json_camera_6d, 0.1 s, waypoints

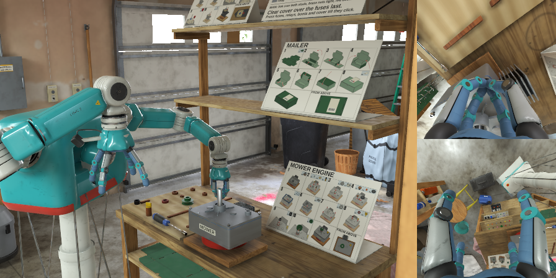R -216 97 1024, 3 98 22, 32 -21 92, 126, tips 0 -73 123, 72 0 123, 0 72 123, -72 0 123. L 47 231 1723, 2 98 20, 63 -17 76, 0, tips 0 6 121, 7 0 122, 0 -6 121, -7 0 122. Base. Camera 751, -2 -98 -21
{"right": {"position": [-0.216, 0.097, 1.024], "rotation": [-0.948, -0.044, 0.314, 0.316, -0.213, 0.925], "gripper": 0.126, "thumb": [0.000, -0.073, 0.123], "index": [0.072, 0.000, 0.123], "middle": [0.000, 0.072, 0.123], "ring": [-0.072, 0.000, 0.123]}, "left": {"position": [0.047, 0.231, 1.723], "rotation": [-0.776, -0.112, 0.620, 0.630, -0.173, 0.757], "gripper": 0.000, "thumb": [0.000, 0.006, 0.121], "index": [0.007, 0.000, 0.122], "middle": [0.000, -0.006, 0.121], "ring": [-0.007, 0.000, 0.122]}, "base": [0.000, 0.000, 0.000]}

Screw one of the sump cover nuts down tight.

{"right": {"position": [-0.214, 0.097, 1.024], "rotation": [-0.948, -0.051, 0.313, 0.317, -0.206, 0.926], "gripper": 0.126, "thumb": [0.000, -0.073, 0.123], "index": [0.072, 0.000, 0.123], "middle": [0.000, 0.072, 0.123], "ring": [-0.072, 0.000, 0.123]}, "left": {"position": [0.049, 0.237, 1.725], "rotation": [-0.385, -0.187, 0.904, 0.923, -0.101, 0.372], "gripper": 0.000, "thumb": [0.000, -0.001, 0.117], "index": [-0.007, 0.000, 0.113], "middle": [0.000, 0.007, 0.113], "ring": [0.007, 0.000, 0.113]}, "base": [0.000, 0.000, -0.001]}
